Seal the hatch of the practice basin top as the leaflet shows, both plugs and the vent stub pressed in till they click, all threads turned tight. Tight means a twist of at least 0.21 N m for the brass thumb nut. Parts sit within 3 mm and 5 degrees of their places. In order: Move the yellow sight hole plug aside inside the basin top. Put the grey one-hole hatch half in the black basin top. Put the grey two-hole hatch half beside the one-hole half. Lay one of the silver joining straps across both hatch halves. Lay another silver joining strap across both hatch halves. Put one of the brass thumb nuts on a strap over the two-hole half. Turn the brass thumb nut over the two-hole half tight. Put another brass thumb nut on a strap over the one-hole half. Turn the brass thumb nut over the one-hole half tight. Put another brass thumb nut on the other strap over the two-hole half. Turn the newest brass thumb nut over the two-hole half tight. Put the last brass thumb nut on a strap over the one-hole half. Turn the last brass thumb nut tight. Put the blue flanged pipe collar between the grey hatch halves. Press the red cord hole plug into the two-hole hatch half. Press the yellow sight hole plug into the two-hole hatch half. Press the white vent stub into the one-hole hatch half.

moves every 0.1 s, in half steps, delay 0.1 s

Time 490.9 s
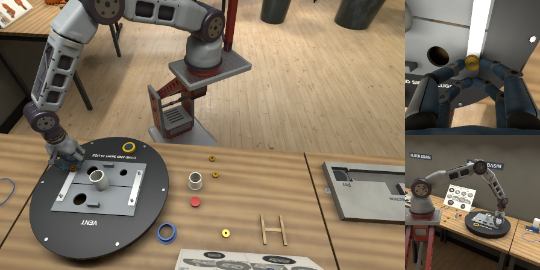C548 R381684378500600501401500510022t518481646i518519647m482507643r482493643e432554422

R517500489498626501500m500497499
R513500487500626500500
R510500484500626500500
R506500482498626501500
R504500482498626501500
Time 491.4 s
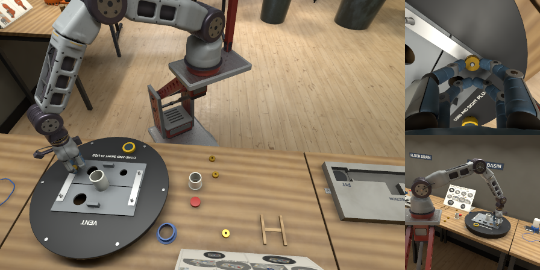C548 R385684375500600501465499594022t518482646i518519647m482507643r482493643e434554420

R500500480500626500500
R496500482500618500500t501507497i500488496m500499499r500501499
R496500488500576500500t500502499i500496499m500499500r500501500
R498500497500532500500t500499500i500501500m500501500r500499500
hold
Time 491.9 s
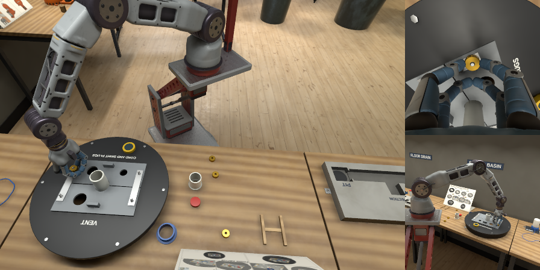C548 R384684371500600501551499586023t518481646i518520647m482507643r482493643e434556418

R500500500t500499500m500501500r500499500
Rt500499500i500501500m500501500r500499500
Rt500497500i500503500m500503500r500497500
Rt500495500i500505500m500509502r500491502
Rt500497500i500503500m500512503r500488503
Ri500501500m500512503r500488503
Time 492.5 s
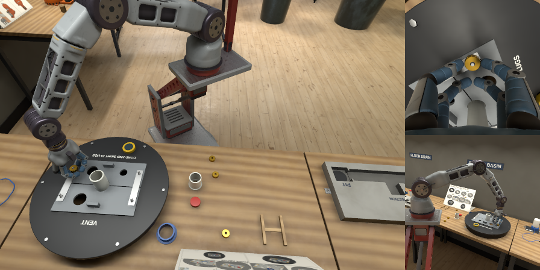C548 R384684371500600501551499586032t518476647i518524647m482513644r482487644e434556418

R501500502500492500500
R502498506500452500500m500505501r500495501
R503498513500410500500
R502498519500386500500
R500498520500380500500
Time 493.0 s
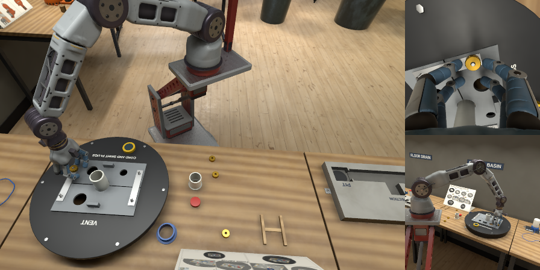C548 R385684373500600501512499599033t518475647i518525647m482523646r482477646e434554419

R496498518500380500500
R492500516502380499500
R487500513502380499500
R486500511500380500500
R483500508500380500500
